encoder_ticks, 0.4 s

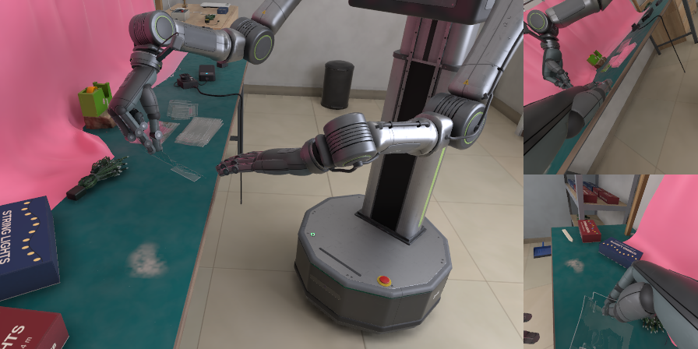R joints 43 10 66 27 -74 15, 806 -154 858, -13 37 -92, 99 4 -12, 0, tips 18 47 149, 20 62 150, 8 53 76, -12 51 68, -26 49 62. L joints 28 1 76 47 -80 -73, 659 55 762, 14 -18 -97, -16 97 -20, 35, tips 66 -123 88, 32 -170 115, 5 -182 121, -21 -172 116, -47 -146 101. Torso joints 764. Camera 1132 518 1232, -59 -61 -52, -73 68 3
2540,2160,2803,2351,1201,2224,0,18,47,149,20,62,150,8,53,76,-12,51,68,-26,49,62,2364,2055,2911,2578,1134,1218,35,66,-123,88,32,-170,115,5,-182,121,-21,-172,116,-47,-146,101,764

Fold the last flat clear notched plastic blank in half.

2519,2148,2846,2228,1139,2463,0,18,60,145,21,54,147,8,53,76,-12,51,68,-25,49,62,2364,2055,2911,2578,1134,1218,35,67,-123,88,32,-170,116,5,-183,122,-21,-172,116,-47,-146,101,764
